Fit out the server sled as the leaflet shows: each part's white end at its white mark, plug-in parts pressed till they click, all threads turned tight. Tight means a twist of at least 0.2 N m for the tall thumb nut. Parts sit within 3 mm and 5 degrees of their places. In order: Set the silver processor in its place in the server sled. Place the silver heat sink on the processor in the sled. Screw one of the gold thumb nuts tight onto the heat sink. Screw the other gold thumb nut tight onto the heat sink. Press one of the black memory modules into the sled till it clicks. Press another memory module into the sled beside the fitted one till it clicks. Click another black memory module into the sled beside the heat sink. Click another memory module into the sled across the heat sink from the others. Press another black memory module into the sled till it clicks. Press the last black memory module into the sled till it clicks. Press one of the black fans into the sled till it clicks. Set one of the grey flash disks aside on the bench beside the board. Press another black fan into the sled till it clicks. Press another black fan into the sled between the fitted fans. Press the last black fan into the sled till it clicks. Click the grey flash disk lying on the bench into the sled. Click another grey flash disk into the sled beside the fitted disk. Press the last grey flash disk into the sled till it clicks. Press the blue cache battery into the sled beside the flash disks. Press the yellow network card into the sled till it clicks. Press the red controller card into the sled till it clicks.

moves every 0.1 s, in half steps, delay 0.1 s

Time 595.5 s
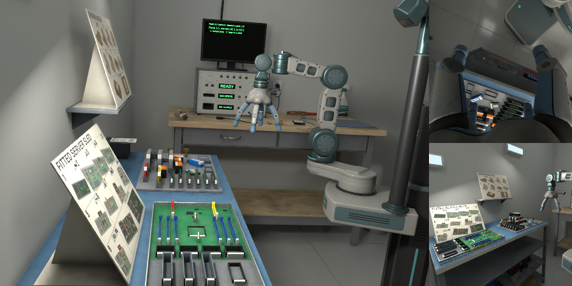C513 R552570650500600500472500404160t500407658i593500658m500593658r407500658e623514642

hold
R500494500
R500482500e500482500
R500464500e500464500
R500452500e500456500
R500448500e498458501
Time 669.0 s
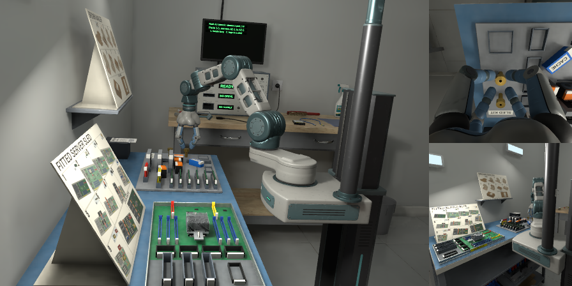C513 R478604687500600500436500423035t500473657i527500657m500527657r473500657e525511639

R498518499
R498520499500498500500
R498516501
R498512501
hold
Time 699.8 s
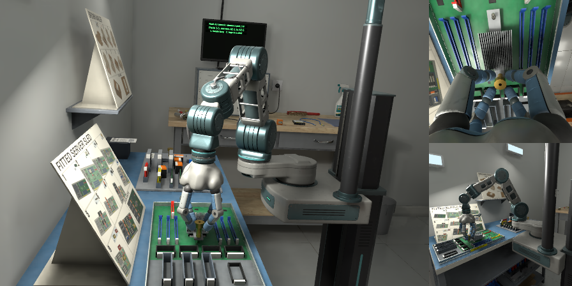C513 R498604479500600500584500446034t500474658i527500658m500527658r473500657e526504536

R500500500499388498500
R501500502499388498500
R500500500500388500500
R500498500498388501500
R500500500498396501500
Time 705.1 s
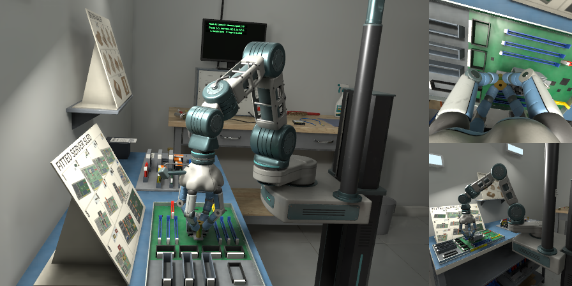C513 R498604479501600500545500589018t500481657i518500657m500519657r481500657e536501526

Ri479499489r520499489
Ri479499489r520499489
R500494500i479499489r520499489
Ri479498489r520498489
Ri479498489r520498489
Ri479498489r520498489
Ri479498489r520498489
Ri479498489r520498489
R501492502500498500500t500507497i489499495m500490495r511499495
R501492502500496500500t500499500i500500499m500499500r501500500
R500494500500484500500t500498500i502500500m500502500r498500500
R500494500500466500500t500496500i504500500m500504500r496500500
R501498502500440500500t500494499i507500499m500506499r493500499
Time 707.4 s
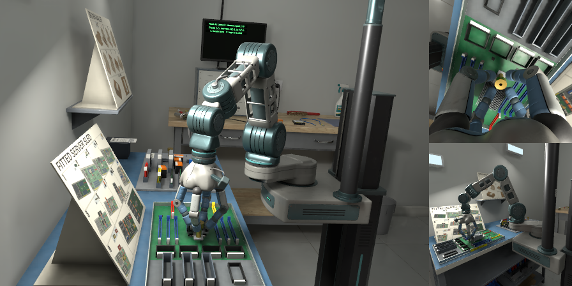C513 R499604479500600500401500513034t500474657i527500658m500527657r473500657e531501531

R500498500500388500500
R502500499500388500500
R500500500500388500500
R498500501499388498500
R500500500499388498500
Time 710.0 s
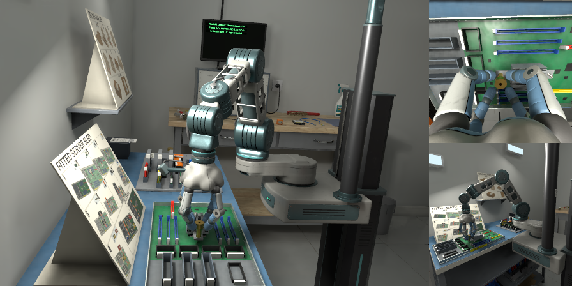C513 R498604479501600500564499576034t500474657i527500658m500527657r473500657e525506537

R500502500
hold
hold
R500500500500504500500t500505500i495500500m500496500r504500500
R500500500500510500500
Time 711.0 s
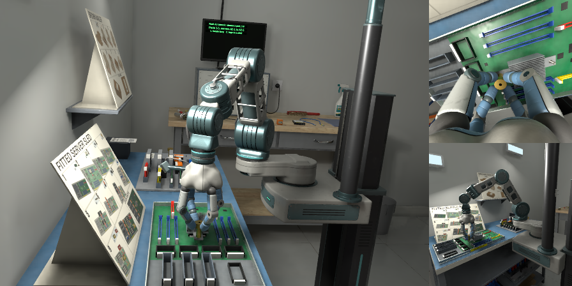C513 R498604479501600500591499542023t500479658i520500658m500521657r479500658e525505537

R500500500502608499500m500495500
R500500500500614500500t500506497i491500496m500493496r509500496
R500500500501616502500t500511495i483500493m500486492r517500493
R500500500502616501500t500515493i478500489m500479488r522500489
R500498500502614499500
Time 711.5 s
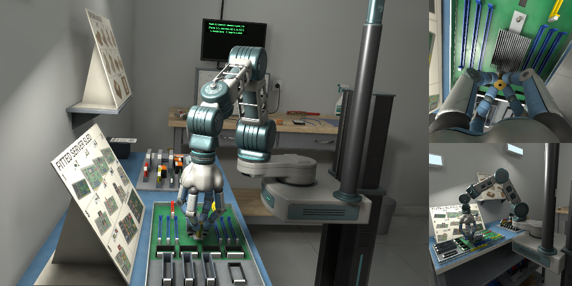C513 R498604479501600501582500443019t500481657i518500657m500519657r480500657e526504535

R500498500500614500500e500500500
R500498500500616500500
R500498500500616500500
R500498500502614499500
R500498500502614499500
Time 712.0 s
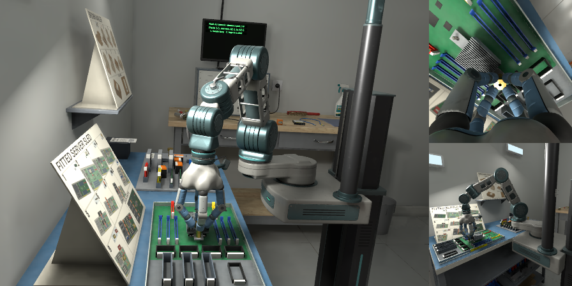C513 R498604479501600500490500401019t500481657i518500657m500518657r480500657e527503534

R499498502501616502500
R501498502501616502500
R501498502500616500500
R501498502502614499500
R501498502502614499500
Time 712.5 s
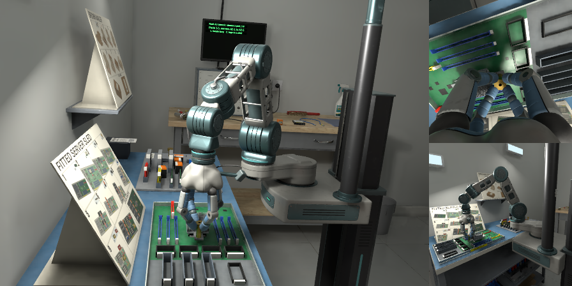C513 R498604479501600500408501461019t500481657i518500657m500519657r481500657e529502532

R501498502500616500500
R501498502500616500500
R501498502502616499500
R501498502502616499500
R501498502501616502500
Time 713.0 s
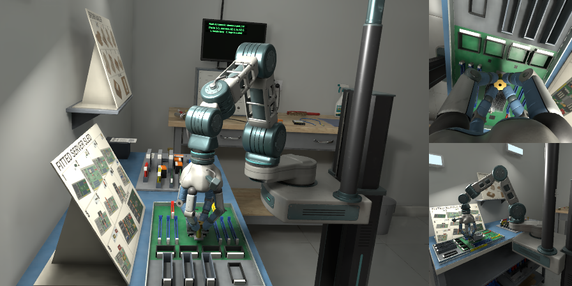C513 R498604479501600500415501552019t500481657i518500657m500519657r480500657e531502530

R500500500500462500500
hold
hold
hold
hold
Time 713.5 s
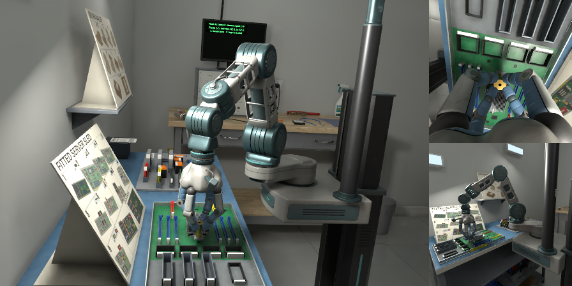C513 R498604479501600501412501547018t500481657i518500657m500518657r480500657e531502530

Rt500507496i488500494m500489494r512500494
Rt500501500i499500500m500499500r501500500
Rt500498500i502500500m500502500r498500500
Rt500496500i504500500m500504500r496500500
Rt500493500i508500500m500507500r493500500
Ri508500500m500507500
Ri505500500m500505500r496500500
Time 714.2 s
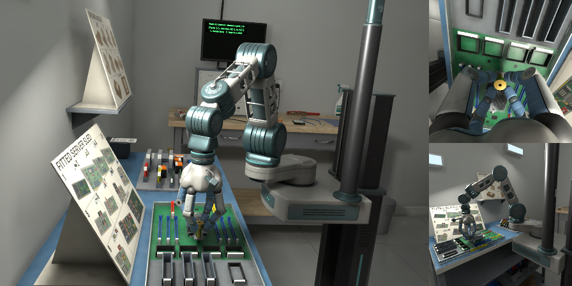C513 R498604479501600501412501547033t500474657i525500658m500525658r474500658e531502530

Rm500502500
R501494502
R501484502
R501470502
R499452502
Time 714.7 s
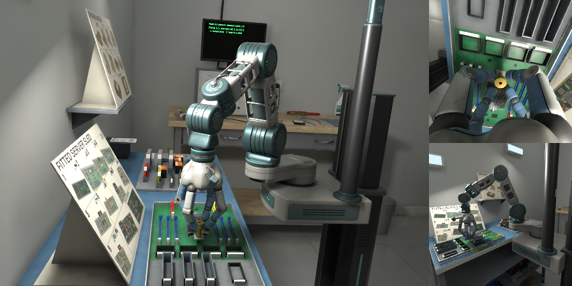C513 R498601479501600500412501547036t500473657i527500657m500527658r472500657e532501532

R498446513500496500500
R493458533500494500500
R490476557500490500500
R484488580500484500500
R480496600500480500500
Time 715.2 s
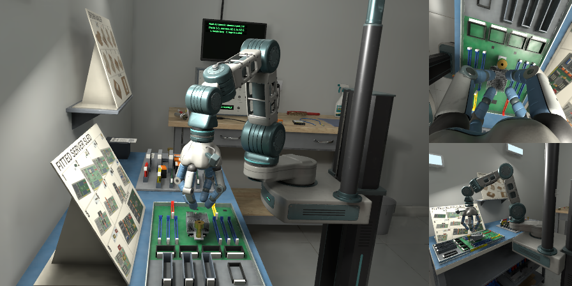C513 R496592490501600500408501540036t500473657i527500657m500527658r472500657e535498543

R478500617500478500500
R477502626502478499500
R477500628502476499500
R475500628502476499500
R475500628502476499500
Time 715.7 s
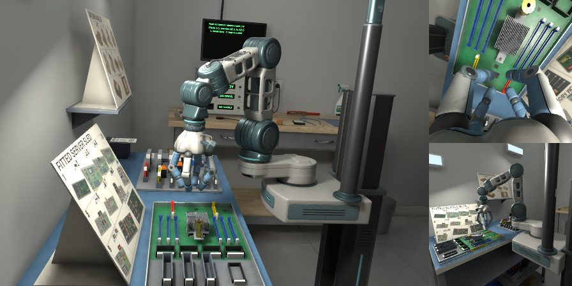C513 R489592523500600500402500519036t500473657i527500657m500527658r472500657e539496565

R475500628502476499500
R477500628500476500500
R477500628500476500500
R475500628502476499500
R475500628502476499500
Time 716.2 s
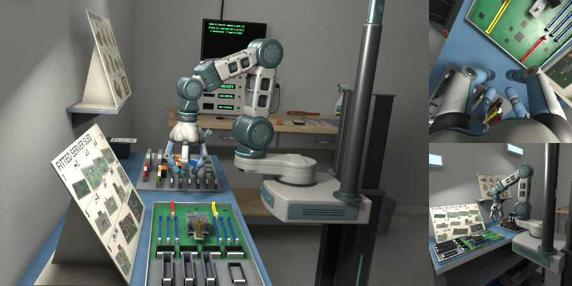C513 R483592558501600500400501497036t500473657i527500657m500527658r472500657e543496581

R477500628500476500500
R477500628501474502500
R475500626502474501500
R475500626502476499500
R477502628500476500500
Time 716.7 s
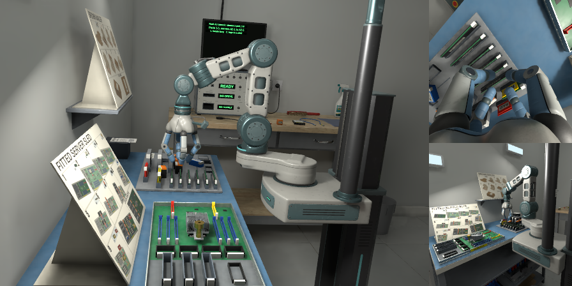C513 R476592592501600500404501474036t500473657i527500657m500527658r472500657e541496593

R477502628501476502500
R475500628501476502500
R475500626502476501500
R475500628502476501500
R477500628501476502500
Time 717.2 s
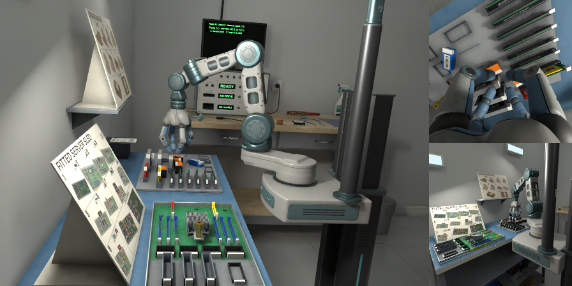C513 R469592627500600499412500453036t500473657i527500657m500527658r472500657e532498607

R477500626500476500500
R475500626502476499500
R475502626502474501500
R475504626502476501500
R476512624501476502500
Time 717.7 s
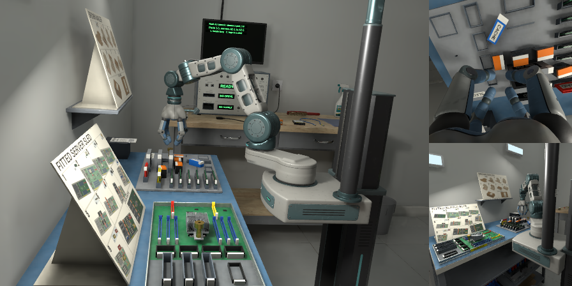C513 R463592661501600499425500434036t500473657i527500657m500527658r472500657e521507625

R477526611501478502500
R482544593502482501500
R487550569502488501500
R488540543502492501500
R492524521502494501500
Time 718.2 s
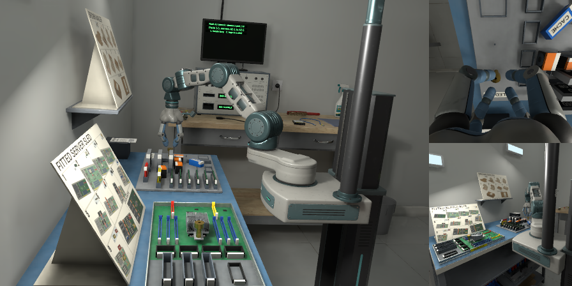C513 R458602684501600499435500424036t500473657i527500657m500527658r472500657e513521640

R495510506
R498502501
hold
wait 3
R499498498
hold
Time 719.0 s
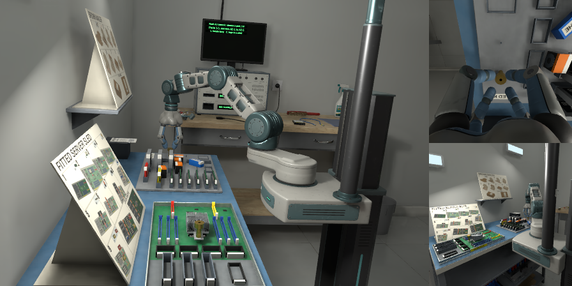C513 R458604685500600500437500423036t500473657i527500657m500527658r472500657e512522640

hold
hold
R500506500
R502512499500502500500
R502516501
R502518501
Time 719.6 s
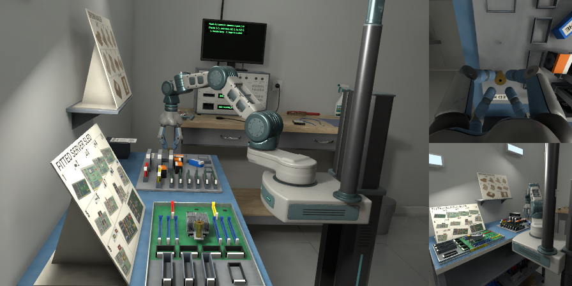C513 R458605685500600500436500423036t500473657i527500657m500527658r472500657e512522641

R502516499
R502510499
R500504500
hold
hold
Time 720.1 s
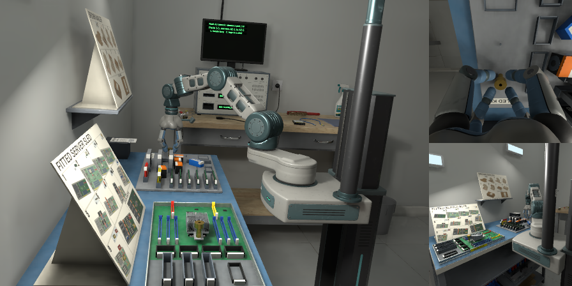C513 R458608685500600500436500423036t500473657i527500657m500527658r472500657e512523641

Rt500505500i495500500m500495500r505500500
hold
Rt500505500i495500500m500495500r505500500
Rt500505500i495500500m500495500r505500500
Rt500505500i495500500m500495500r505500500
Rt500501500i499500500m500497500r505500500
Rt500503498i495500498m500495498r504500498
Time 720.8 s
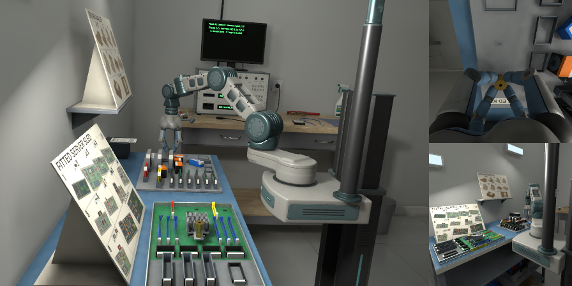C513 R458608685500600500436500423023t500479658i521500658m500521658r479500658e512523641

Rt500509495i487500493m500487493r512500493
Rt500513493i480500489m500481489r518500490
Rt500510495i484500492m500484492r514500493
Ri485500493m500485493
Rt500509496
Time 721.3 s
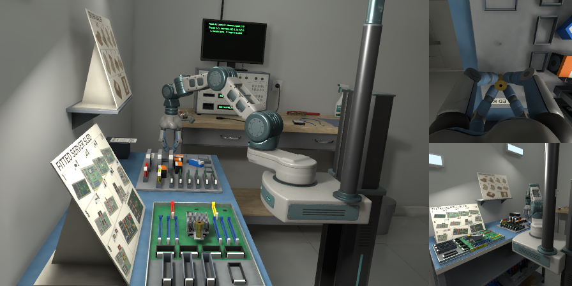C513 R458608685500600500436500423021t500480657i520500657m500520657r481500657e512523641

hold
hold
R500488500
R500474500
R501452498
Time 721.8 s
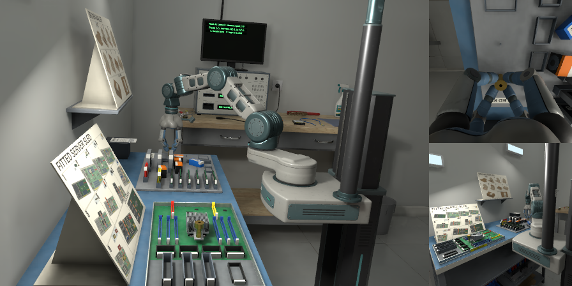C513 R458606685500600500436500423021t500480657i520500657m500520657r481500657e512522641

R502434491500496500500
R505426475500488500500t500511495i483500491m500483491r516500492
R508430456500478500500t500512495i481500490m500481490r518500491
R512448430500466500500t500513494i479500489m500479489r520500490e537454462
R517468409498456501500e543450454
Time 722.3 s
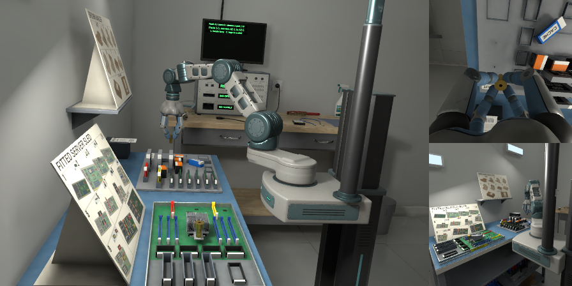C513 R460590678500600500445500416020t500481657i520500657m500520657r481500657e516515636

R523486393498446501500e546450445
R522496379499440498500e547454440
R525498374499438498500
R526498376499438498500
R525500374498438501500
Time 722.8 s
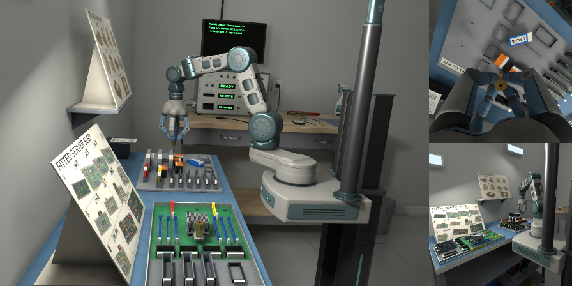C513 R467587644500600501501501400020t500481657i520500657m500520657r481500657e531501618

R525500372498438501500
R525498374498438499500
R523498374499438498500
R523500374499438498500
R525500374499438498500
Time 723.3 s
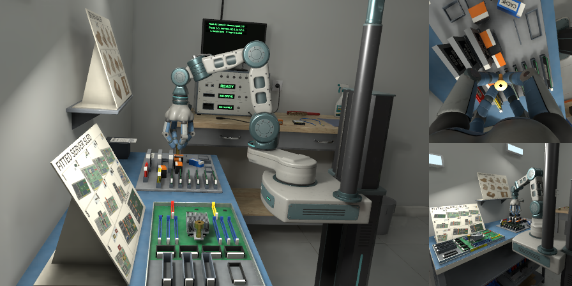C513 R474587610500600501556501417020t500481657i520500657m500520657r481500657e541497607

R523498374498438499500
R523498374498438499500m501479489
R523500374498438501500
R523500374500438500500
R523498374500438500500
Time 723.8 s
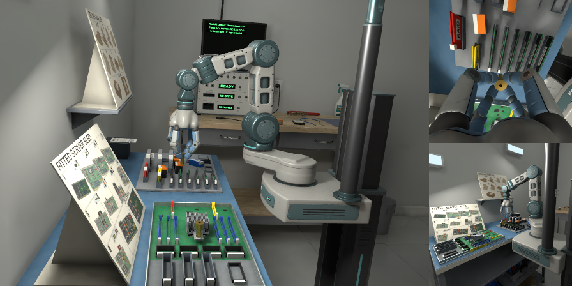C513 R480587580499600500590501456020t500481657i520500657m500520657r481500657e544496602

R525498374499438498500m501479489
R525500374498438499500m501479489
R523500374498438499500m501479488r519500489
R523498374498438501500
R525500374500438500500
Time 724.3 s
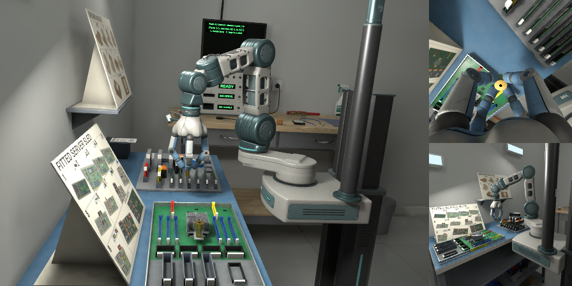C513 R487587542500600500598500519020t500481657i520500657m500520657r481500657e537496588

R524510376500440500500m501479489
R522522383498442501500m501479489r519500490
R519540403498452501500m501479489
R515552423498462501500m501479489
R509546447498474501500m501479489
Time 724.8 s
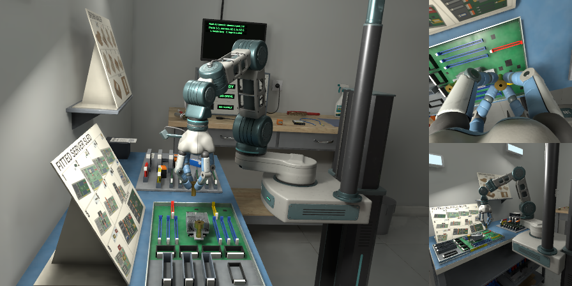C513 R493595514500600501578500563020t500481657i520500657m500520657r481500657e529499568

R505530469498484501500m501479489
R503514489m502479489
Rt500511495i482500491m502482491r516500492
R500500500t500509496i485500492m502485492r513500493
Rm502485492
Rm502485492
